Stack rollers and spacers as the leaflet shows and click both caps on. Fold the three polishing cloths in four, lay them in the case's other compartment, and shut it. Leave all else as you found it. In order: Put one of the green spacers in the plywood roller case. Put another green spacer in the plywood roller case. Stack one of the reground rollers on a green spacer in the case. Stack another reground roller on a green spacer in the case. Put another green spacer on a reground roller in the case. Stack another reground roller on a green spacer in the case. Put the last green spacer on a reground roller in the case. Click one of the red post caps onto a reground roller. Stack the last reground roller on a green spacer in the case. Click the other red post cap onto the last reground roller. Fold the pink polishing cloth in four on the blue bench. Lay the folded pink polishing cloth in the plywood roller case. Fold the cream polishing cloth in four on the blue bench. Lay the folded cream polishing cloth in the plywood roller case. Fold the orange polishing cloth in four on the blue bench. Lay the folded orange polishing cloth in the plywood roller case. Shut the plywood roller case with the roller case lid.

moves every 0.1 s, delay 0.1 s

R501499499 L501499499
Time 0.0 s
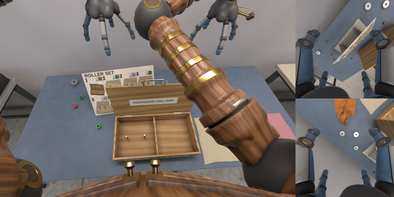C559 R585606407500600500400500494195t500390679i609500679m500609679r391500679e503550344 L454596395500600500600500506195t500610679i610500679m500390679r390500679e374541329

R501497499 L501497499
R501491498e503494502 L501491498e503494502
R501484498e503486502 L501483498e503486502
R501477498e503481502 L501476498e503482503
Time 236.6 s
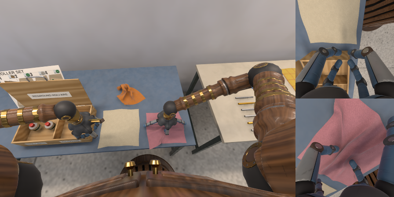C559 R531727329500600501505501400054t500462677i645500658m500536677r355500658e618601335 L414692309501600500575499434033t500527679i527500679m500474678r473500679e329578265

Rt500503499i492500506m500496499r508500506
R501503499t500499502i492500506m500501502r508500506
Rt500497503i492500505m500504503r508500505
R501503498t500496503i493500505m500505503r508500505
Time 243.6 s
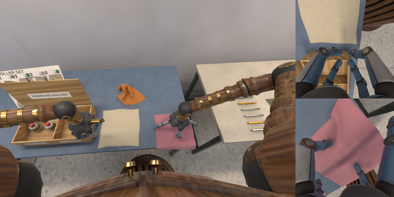C559 R551727326500600500505500400106t500437678i646500657m500562678r354500657e632592327 L414692309501600500575499434033t500527679i527500679m500474678r473500679e329578265

R505503498t500480501m502536499
Rt500479501m502537499
R502503499m502537499
R502503499t500478500m502538498
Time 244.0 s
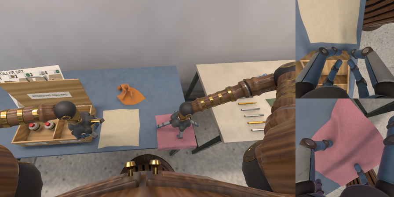C559 R552727326500600499505499400106t500437678i646500657m500563679r354500657e633592326 L414692309501600500575499434033t500527679i527500679m500474678r473500679e329578265

Rt500477500m502539498
Rt500482500m502528497
Rt500483500m502526498
Rt500484500m502525498
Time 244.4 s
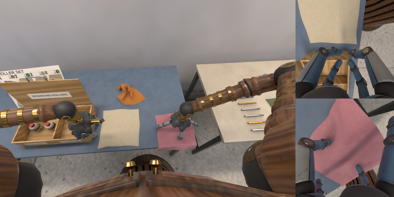C559 R552727326500600499505499400122t500432679i646500657m500574679r354500657e633591326 L414692309501600500575499434033t500527679i527500679m500474678r473500679e329578265

Rm502523498
Rt500485500m501522498
Rt500486500m501521498
Rm501519499
Rt500487500m501518499
Rm501517500
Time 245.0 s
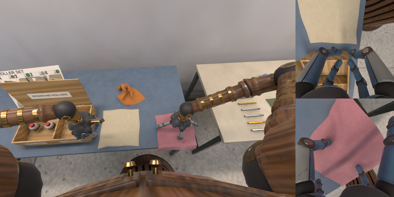C559 R552727325500600499505499400121t500432678i646500657m500573679r354500657e633592326 L414692309501600500575499434033t500527679i527500679m500474678r473500679e329578265

Rm501515500
Rt500488501m501514500
Rm501513500e503507495
R502502502t500489501m501512501e506509491
R502502503m501511501e506512489
R501502504t500490501m501510501e506510490
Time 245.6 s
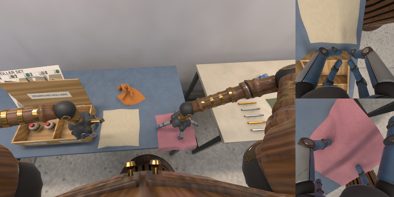C559 R553727326500600499505499400120t500432679i646500657m500572679r354500657e635593324 L414692309501600500575499434033t500527679i527500679m500474678r473500679e329578265

R501501504m501509501e503507494
R501501504m501508500
R501501504t500492500m501508500
R501501504m500507500
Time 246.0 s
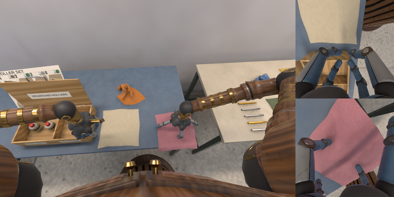C559 R553727327500600499505499400119t500432679i646500657m501571679r354500657e636595322 L414692309501600500575499434033t500527679i527500679m500474678r473500679e329578265

R501500504t500493500
R501500504m500506500
R501501503t500494500
R501501502m500506500
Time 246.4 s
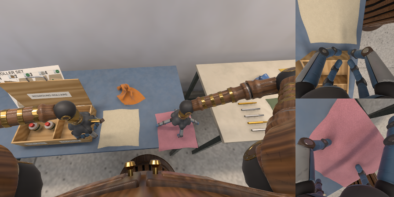C559 R553727329500600500505500400119t500431679i646500657m501570679r354500657e636594322 L414692309501600500575499434033t500527679i527500679m500474678r473500679e329578265

Rt500495501m500505501
hold
Rt500496501m499504501
hold
Rt500497500m499503501
hold
Rm499503500
R501501500t500497500m499502500
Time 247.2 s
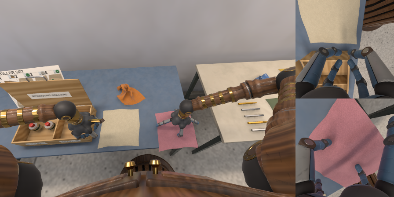C559 R553727329500600500505500400117t500432679i646500657m500569679r354500657e636594323 L414692309501600500575499434033t500527679i527500679m500474678r473500679e329578265

R502501499501501500500t500498500
R502501498
R502501498501501500500m500501500
R503501498501502500500
R503501498
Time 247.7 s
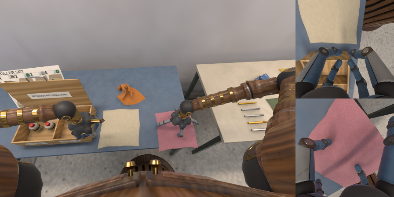C559 R553727329500600500504500400116t500432679i646500657m499568679r354500657e636594322 L414692309501600500575499434033t500527679i527500679m500474678r473500679e329578265

Rt500499500
hold
Rt500500499m501502501
hold
R501500499t500501500m502502501
R501495499
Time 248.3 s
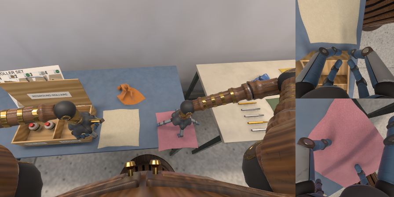C559 R554727329500600500502500400115t500432678i646500657m499567679r354500657e637594321 L414692309501600500575499434033t500527679i527500679m500474678r473500679e329578265

R501489499501499500500
R500481499m500499499
R499474498500499501500
R498471496500502500500
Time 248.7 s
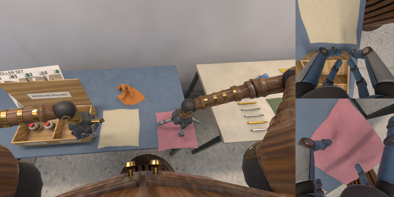C559 R554721329500600501503501400115t500433679i646500657m501568679r354500657e638591321 L414692309501600500575499434033t500527679i527500679m500474678r473500679e329578265

R496471495500507500500m499499500
R495474493500512500500
R494477492500514500500
R493479491500515500500
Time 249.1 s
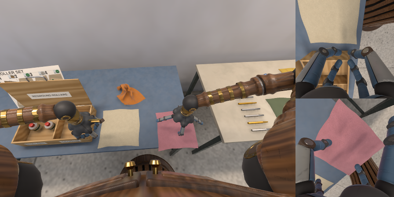C559 R552708326500600501490501400114t500433679i646500657m500567679r354500657e641585320 L414692309501600500575499434033t500527679i527500679m500474678r473500679e329578265

R492479491500515500500
R492479491500515500500e505506493
R492478491500515500500e504507493
R492478492500515500500
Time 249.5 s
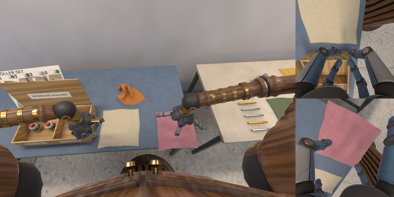C559 R548699323500600501468501405114t500433679i646500657m500567679r354500657e643587317 L414692309501600500575499434033t500527679i527500679m500474678r473500679e329578265

R493479492500515500500
R493479491499515500500
R493479491500514500500
R493481492500512500500
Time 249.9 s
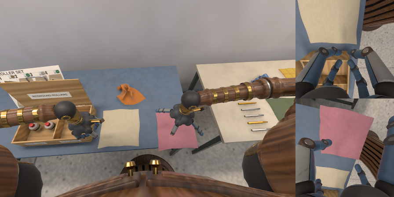C559 R545689320500600501446501416114t500433679i646500657m500567679r354500657e645589314 L414692309501600500575499434033t500527679i527500679m500474678r473500679e329578265

R494485493500510500500
R496489495500508500500
R498492496500506500500
R499495498
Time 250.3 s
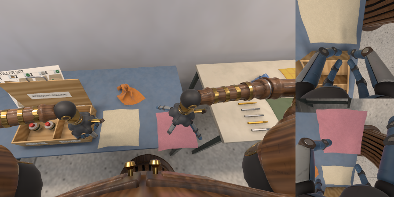C559 R543683317500600501434501425114t500433679i646500657m500567679r354500657e644591314 L414692309501600500575499434033t500527679i527500679m500474678r473500679e329578265

hold
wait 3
Rt500499500i499500501m500502500r501500501
Rt500489502i491500507m500511502r509500507
Rt500478503i478500515m500526503r522500515
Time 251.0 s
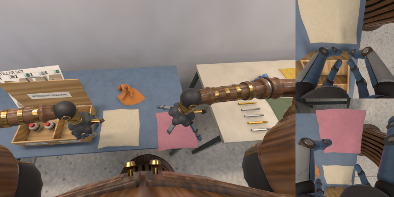C559 R542682317500600501433501425115t500432679i646500658m500567679r354500658e644592314 L414692309501600500575499434033t500527679i527500679m500474678r473500679e329578265

Rt500464501i469500519m500535501r531500519
Rt500471499i473500515m500531498r527500515
Ri483500508m500519497r517500508
Rt500492498
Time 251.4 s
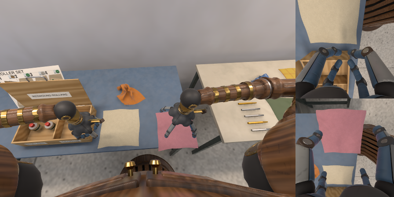C559 R542682317500600501433501425189t500395681i615500677m500604680r385500677e644592314 L414692309501600500575499434033t500527679i527500679m500474678r473500679e329578265

Rt500494498
hold
Rt500500499 B498499500
Rt500501500 B492494500
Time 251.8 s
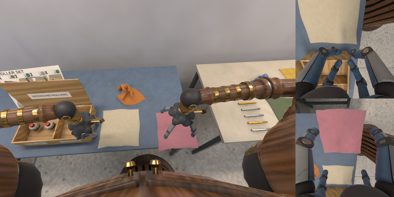C559 R542682317500600501433501425195t500389678i610500679m500609679r390500679e644592314 L414692309501600500575499434033t500527679i527500679m500474678r473500679e329578265

B483486500
B473478500
B464471500
B457466499
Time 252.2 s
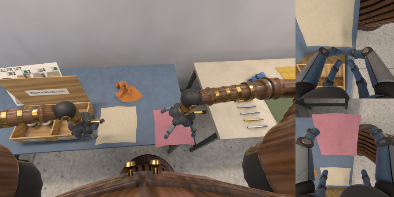C559 R544682316501600501433501425195t500390679i610500679m500609679r390500679e644591314 L415692308501600500575499434033t500527679i527500679m500474678r473500679e329578265

B453463499
B452462500
B454463500
B458466499
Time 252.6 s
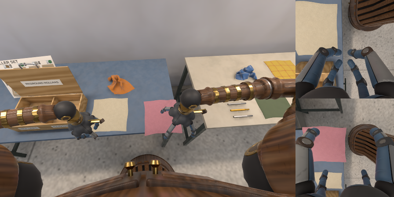C559 R542682317500600501433501425195t500390679i610500679m500609679r390500679e642592317 L414692309501600500575500434033t500527679i527500679m500474678r473500679e326578268

B463470499
B470476500
B479483500
B490491500
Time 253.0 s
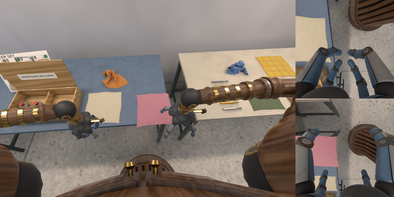C559 R542682318500600501433501425195t500390679i610500679m500609679r390500679e642592316 L413692310500600500575500434033t500527679i527500679m500474678r473500679e327579268

hold
hold
hold
hold
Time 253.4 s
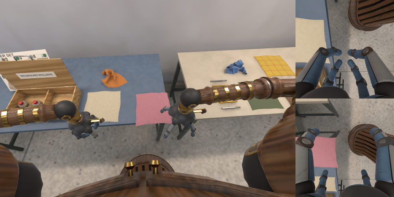C559 R542682318500600501433501425195t500390679i610500679m500609679r390500679e644592313 L414692309501600500575499434033t500527679i527500679m500474678r473500679e330578265

hold
hold
hold
hold
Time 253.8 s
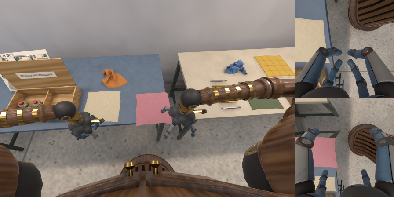C559 R542682317500600501433501425195t500390679i610500679m500609679r390500679e644592314 L414692309501600500575500434033t500527679i527500679m500474678r473500679e329578265

hold
hold
B495500500
B482500500
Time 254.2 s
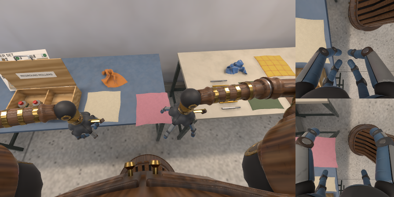C559 R542682317500600501433501425195t500390679i610500679m500609679r390500679e644592314 L414692309501600500575499434033t500527679i527500679m500474678r473500679e329578265

B467500500
B455500500
B449500500
B449500499
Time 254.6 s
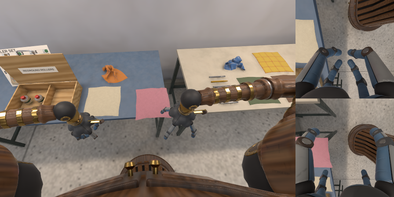C559 R543682316500600501433501425195t500390679i610500679m500609679r390500679e644591315 L414692307501600500575499434033t500527679i527500679m500474678r473500679e329578266

B456500499
B470500500
B487500500
hold
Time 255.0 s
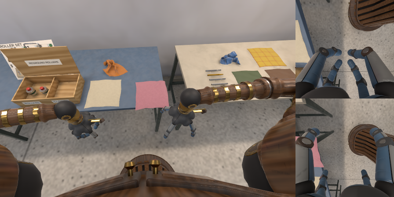C558 R542682319500600502433502426195t500390679i610500679m500609679r390500679e644592318 L414692311501600501575500434033t500527679i527500679m500474678r473500679e329579269

hold
hold
hold
hold
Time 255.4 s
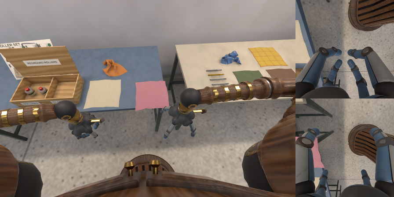C559 R542682317500600501433501425195t500390679i610500679m500609679r390500679e644591312 L414692309501600500575499434033t500527679i527500679m500474678r473500679e329578264

hold
hold
hold
hold
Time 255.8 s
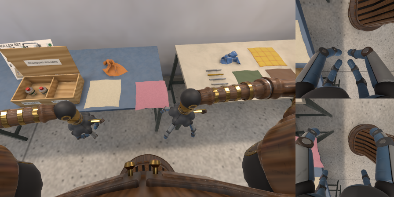C559 R542682318500600501433501425195t500390679i610500679m500609679r390500679e644592314 L414692309501600500575500434033t500527679i527500679m500474678r473500679e329578266

hold
R501502498 L501502498
R501508498e500509500 L500508498e500509501
R500515499e500517501 L500515499e500516501
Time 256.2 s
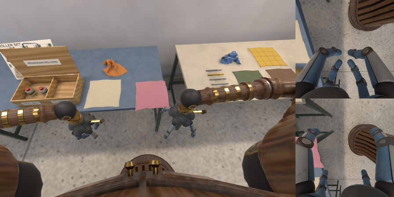C559 R543683317500600501433501425195t500390679i610500679m500609679r390500679e644591314 L414693309501600500575499434033t500527679i527500679m500474678r473500679e329579265

R500521499e499521501 L500520499e500521502
R501525499e499523500 L501525499e501524502
R501525499e499523500 L501525499e501525502
R500522499e500522500 L500522499e501523502
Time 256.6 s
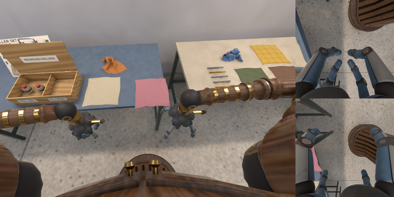C559 R543684317500600501433501425195t500390679i610500679m500609679r390500679e644591314 L414694309501600500575499434033t500527679i527500679m500474678r473500679e329578265

R500520499e500521500 L500520499e500521501
R501519499e500520500 L500519499e500520501
R501520499e500520501 L501520499e500521502
R500522499e499522501 L501521499e501522502
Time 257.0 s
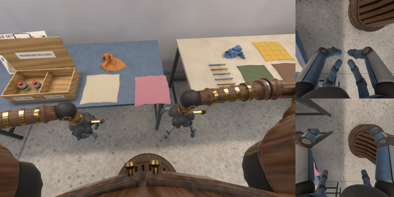C559 R543684317500600501433501425195t500390679i610500679m500609679r390500679e644591314 L414693309501600500575499434033t500527679i527500679m500474678r473500679e329578265

R500520499e499521501 L500520499e500521502
R500520499e500520501 L500520499e500521501
R500518499e500519501 L501518499e500520501
R501513499e500516501 L501512499e500516501
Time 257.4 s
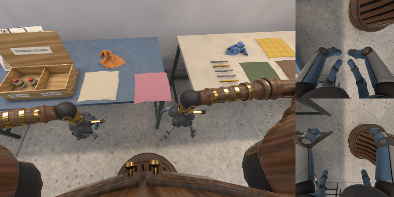C559 R542684317500600501433501425195t500390679i610500679m500609679r390500679e644591314 L414694309501600500575499434033t500527679i527500679m500474678r473500679e329578265

Re501509500 L500505499
R501501499
hold
hold
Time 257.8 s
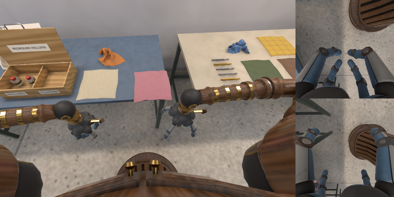C559 R543682317500600501433501425195t500390679i610500679m500609679r390500679e644591314 L414691309501600500575500434033t500527679i527500679m500474678r473500679e329578265

hold
R500501501501500500500t500502500i498500500m500499500r502500500 L503500501501499500500t500502500i501500500m500498501r498500500
R500501502502500500500t500508500i492500500m500493500r508500500 L506500502501497499500t500507500i507500500m500492501r493500500
R500501503503500500500t500512500i488500500m500489500r512500500 L509500503502495498500t500513500i513500500m500487500r487500500
R499502504504500500500t500511500i489500500m500489500r511500500 L511500505503493498500t500512500i512500500m500488500r488500500
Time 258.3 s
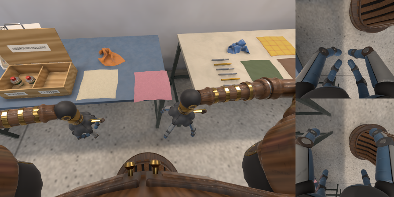C559 R542682318500600502433502425194t500393679i607500679m500607679r393500679e644592314 L415692309501600501576499435038t500529679i528500679m500472679r471500679e329580265

R499503505504500501500t500508500i489500499m500490499r511500499 L514501506504491498500
R499503507505500501500t500506500i489500500m500490500r511500500 L516501507504490497500m500496500
R499503508506500500500t500505500i489500500m500489500r511500500 L517501507504490497500
R499504507506500500500t500506500i488500500m500488500r512500500 L517501507504490497500
